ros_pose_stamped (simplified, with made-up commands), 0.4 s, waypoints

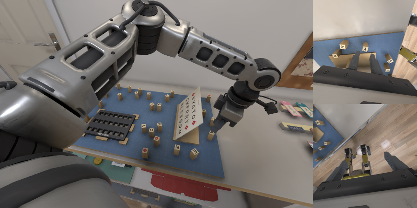R 290 -170 264, 0 0 -100, 0 -100 0, 110. L 460 52 95, -1 16 -99, -100 -9 0, 30. Base. Head 37 40. Camera 108 51 433, 61 46 -65, 60 -80 0
right_pose: {position: {x: 0.2895, y: -0.1701, z: 0.2640}, orientation: {x: -1.000, y: 0.001, z: 0.000, w: 0.000}}
right_gripper: {position: 0.1100}
left_pose: {position: {x: 0.4603, y: 0.0519, z: 0.0950}, orientation: {x: -0.735, y: 0.673, z: 0.061, w: 0.056}}
left_gripper: {position: 0.0300}
base: {forward: 0.0000, left: 0.0000, turn_left: 0.000}
head: {pan: 0.648, tilt: 0.702}

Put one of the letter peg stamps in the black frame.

right_pose: {position: {x: 0.2894, y: -0.1700, z: 0.2643}, orientation: {x: -1.000, y: 0.001, z: 0.000, w: 0.000}}
left_pose: {position: {x: 0.4609, y: 0.0535, z: 0.0481}, orientation: {x: -0.731, y: 0.677, z: 0.062, w: 0.056}}
